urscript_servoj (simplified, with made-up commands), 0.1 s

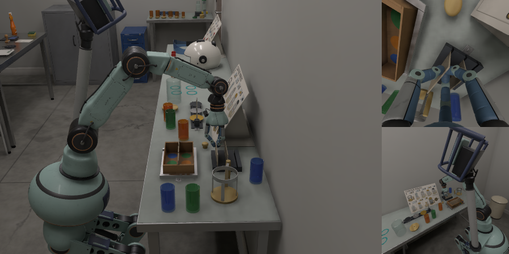R joints -5 20 85 -12 65 15, 523 1 73, -2 -17 -99, 100 -8 0, 0, tips 0 -10 146, 6 4 146, -5 4 146. Torso joints 88. Base. Camera 291 -1430 878, 8 89 -45, 100 -9 -1
servoj([-0.0875, 0.3432, 1.4796, -0.2079, 1.1368, 0.2610])
rq_move(255)
set_thumb([0.000, -0.010, 0.146])
set_index([0.006, 0.004, 0.146])
set_middle([-0.005, 0.004, 0.146])
set_torso([0.088])
set_base([0.000, 0.000, 0.0000])

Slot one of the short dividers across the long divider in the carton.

rq_move(227)
set_thumb([0.000, 0.008, 0.135])
set_index([-0.016, -0.009, 0.129])
set_middle([0.018, -0.010, 0.128])
